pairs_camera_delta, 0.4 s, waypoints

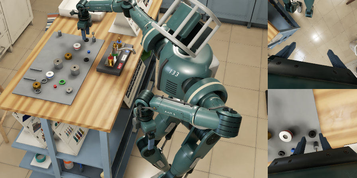R -293 -329 2348, 0 71 70, 30 -67 68, 46. L 41 187 1543, 0 70 71, 41 65 -64, 110. Base. Camera 1485, 0 -70 -71

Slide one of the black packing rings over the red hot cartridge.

R: position x=+1 y=+16 z=+15 rotation rx=+0.5 ry=-0.3 rz=+0.3 | L: position x=+0 y=+0 z=+0 | base forward=+0 left=+0 turn_left=+0.0
